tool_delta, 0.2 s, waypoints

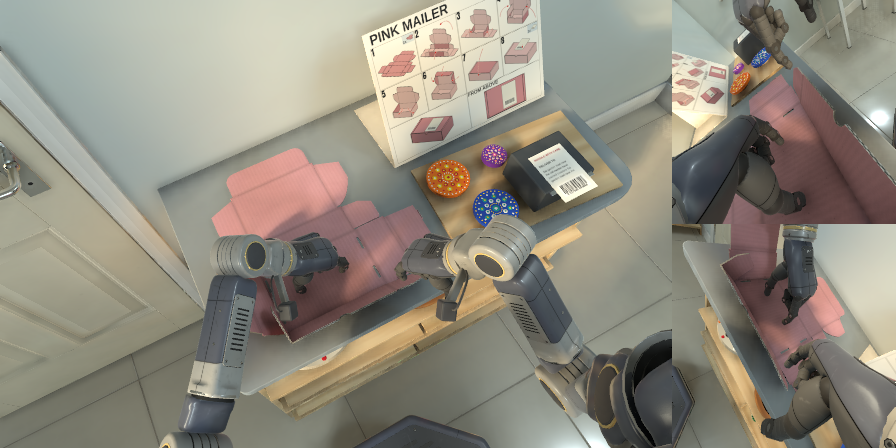R 111 828 297, 13 99 -11, -82 17 55, 52, tips 15 1 124, 15 92 125, 6 44 74, -10 40 67, -22 39 60. L -76 887 339, 0 100 0, -88 0 -47, 47, tips 15 -5 124, 15 -90 125, 6 -44 74, -10 -40 66, -21 -39 60. Base. Camera 915, -5 89 46, 100 6 0

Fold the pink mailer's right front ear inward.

R502469506505502522501t500499501i500500500m501500500r499500500l500500499 L500500500500500500501t500501500i500499500m500500500r500500500l500500500 B500500500
